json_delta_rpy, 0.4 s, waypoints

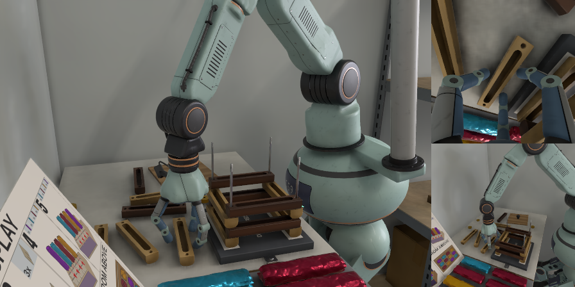R 408 205 23, -1 -1 -100, -100 8 1, 55, tips 0 -36 147, 31 18 147, -31 18 147. Base. Camera 537 885 444, -26 -92 -31, -96 27 0

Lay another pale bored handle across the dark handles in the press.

{"arm": {"position": {"x": -0.1, "y": -0.1, "z": 0.5}, "grip": 0.17, "thumb": {"thumb_x": 0.0, "thumb_y": 13.0, "thumb_z": 0.0}, "index": {"index_x": -9.0, "index_y": -5.0, "index_z": 0.0}, "middle": {"middle_x": 10.0, "middle_y": -6.0, "middle_z": 0.0}}}
